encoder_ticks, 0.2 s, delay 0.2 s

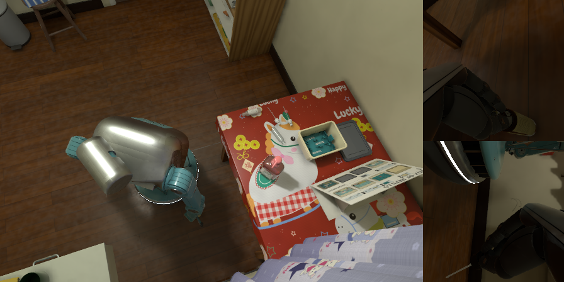R joints 15 37 -99 40 62 78 -67, 200 -311 273, 76 -1 -65, 17 97 19, 4, tips 15 35 124, 22 54 126, 4 55 125. L joints 32 19 -84 29 59 -37 -167, 184 320 131, 18 -5 -98, 95 -25 18, 8, tips 16 -33 124, 21 -53 125, 4 -59 126. Torso joints 19. Base. Camera 413 424 2061, -37 -9 -93, -31 95 3
2223,2468,919,2502,2752,2939,1291,4,15,35,124,22,54,126,4,55,125,2411,2261,1091,2381,2721,1622,152,8,16,-33,124,21,-53,125,4,-59,126,19,0,0,2048

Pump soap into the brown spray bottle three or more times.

2223,2468,919,2502,2752,2939,1291,0,16,48,120,21,45,122,4,49,122,2411,2261,1091,2380,2722,1622,151,0,17,-51,118,20,-43,121,4,-50,122,19,0,0,2048
